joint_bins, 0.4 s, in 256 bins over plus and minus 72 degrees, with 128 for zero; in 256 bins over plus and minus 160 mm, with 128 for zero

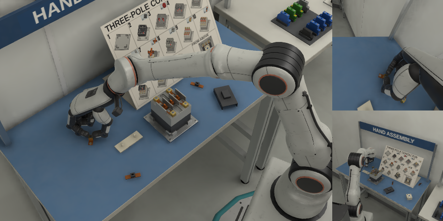R joints -4 21 97 25 36 -45, 710 140 8, -6 17 -98, 95 32 0, 0, tips 25 50 155, 26 79 157, 9 62 95, -14 58 85, -30 58 76. Torso joints 337. Base. Camera 148 713 1115, 28 -55 -79, -89 -45 0

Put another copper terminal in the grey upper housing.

128 127 127 125 131 130 1 128 128 128 128 128 128 128 129 125 128 128 126 127 129 126 128 128 128 128
